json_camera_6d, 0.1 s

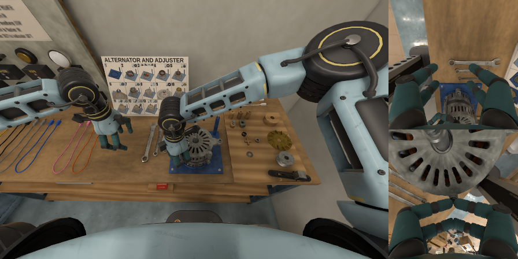R -68 99 504, -7 61 79, 56 68 -48, 1, tips 19 -8 108, 19 9 109, -19 4 107, -19 -5 107. L -258 33 483, 0 58 82, 1 -82 58, 55, tips 19 35 132, 19 -36 131, -19 -35 131, -19 35 131. Base. Head 0 54. Camera 576, 0 -58 -81
{"right": {"position": [-0.068, 0.099, 0.504], "rotation": [0.828, -0.406, 0.388, 0.557, 0.679, -0.478], "gripper": 0.001, "thumb": [0.019, -0.008, 0.108], "index": [0.019, 0.009, 0.109], "middle": [-0.019, 0.004, 0.107], "ring": [-0.019, -0.005, 0.107]}, "left": {"position": [-0.258, 0.033, 0.483], "rotation": [-1.000, -0.004, 0.003, 0.005, -0.818, 0.576], "gripper": 0.055, "thumb": [0.019, 0.035, 0.132], "index": [0.019, -0.036, 0.131], "middle": [-0.019, -0.035, 0.131], "ring": [-0.019, 0.035, 0.131]}, "base": [0.000, 0.000, 0.000], "head": [0.001, 0.950]}

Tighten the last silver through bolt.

{"right": {"position": [-0.069, 0.099, 0.506], "rotation": [0.872, -0.342, 0.350, 0.483, 0.714, -0.507], "gripper": 0.000, "thumb": [0.019, 0.006, 0.096], "index": [0.019, -0.011, 0.090], "middle": [-0.019, -0.011, 0.091], "ring": [-0.019, 0.011, 0.091]}, "left": {"position": [-0.259, 0.033, 0.483], "rotation": [-1.000, -0.005, 0.002, 0.005, -0.818, 0.576], "gripper": 0.055, "thumb": [0.019, 0.036, 0.131], "index": [0.019, -0.035, 0.131], "middle": [-0.019, -0.035, 0.131], "ring": [-0.019, 0.034, 0.131]}, "base": [0.000, 0.000, 0.000], "head": [0.000, 0.950]}
